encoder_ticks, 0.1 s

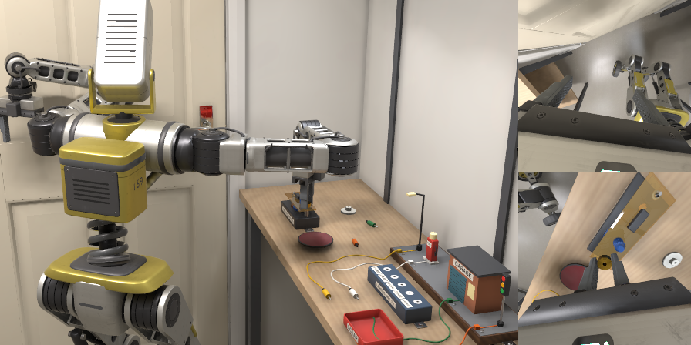R joints 87 76 -92 110 -92 85 -49, 390 -365 75, 0 0 -100, 99 -13 0, 24. L joints 100 -15 58 138 -123 -104 -131, 169 384 245, 0 0 -100, 0 -100 0, 110. Torso joints 358. Base. Camera -1456 -842 846, 89 30 -34, 32 -95 1
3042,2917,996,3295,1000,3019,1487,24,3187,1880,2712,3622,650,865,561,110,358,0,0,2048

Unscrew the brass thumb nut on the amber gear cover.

3042,2916,996,3294,1000,3021,1175,0,3187,1880,2712,3622,650,865,561,110,358,0,0,2048
